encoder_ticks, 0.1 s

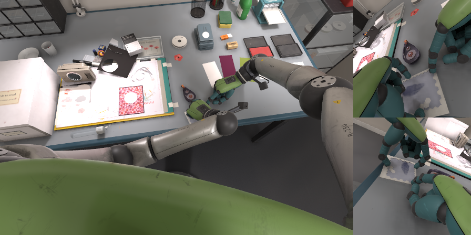R joints 67 7 -127 28 -16 77 73, 508 -80 -13, -34 6 -94, -31 93 17, 0, tips 32 78 94, 29 110 121, 6 40 64, -10 38 59, -22 37 55. L joints 16 -1 -57 89 -29 -106 95, 423 -5 6, 5 5 -100, -69 -72 -7, 41, tips 15 -8 117, 15 -85 118, 7 -44 74, -10 -40 66, -22 -39 59. Camera 107 14 681, 39 9 -92, 23 -97 0
2811,2132,599,2371,1871,2926,2877,0,32,78,94,29,110,121,6,40,64,-10,38,59,-22,37,55,2227,2031,1394,3066,1719,838,3130,41,15,-8,117,15,-85,118,7,-44,74,-10,-40,66,-22,-39,59

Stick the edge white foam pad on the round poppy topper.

2811,2131,593,2374,1864,2914,2881,0,32,78,94,26,101,124,6,40,64,-10,38,59,-22,38,56,2227,2031,1394,3066,1718,837,3129,41,14,-8,118,15,-86,118,7,-44,74,-10,-40,66,-21,-39,59
